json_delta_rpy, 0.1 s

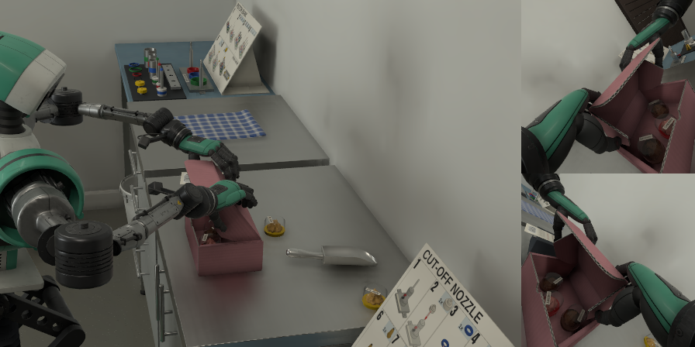R 485 -222 1013, 46 22 -86, 77 38 51, 60, tips 15 10 125, 21 85 125, 4 84 125, -13 85 121, -28 87 109. L 531 -64 1014, 27 -43 -86, -45 73 -51, 60, tips 15 -10 124, 21 -85 125, 4 -84 125, -13 -85 122, -28 -86 109. Base. Camera -243 -1604 1851, 45 78 -43, 87 -49 4

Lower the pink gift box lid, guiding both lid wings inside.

{"right": {"position": {"x": -3.7, "y": -0.7, "z": -6.8}, "rotation": {"roll": 0.6, "pitch": 2.0, "yaw": 0.1}, "grip": 0.61, "index": {"index_x": 0.9, "index_y": -1.0, "index_z": 0.0}}, "left": {"position": {"x": -2.9, "y": 2.8, "z": -7.1}, "rotation": {"roll": 0.5, "pitch": 1.9, "yaw": -0.1}, "grip": 0.61}}
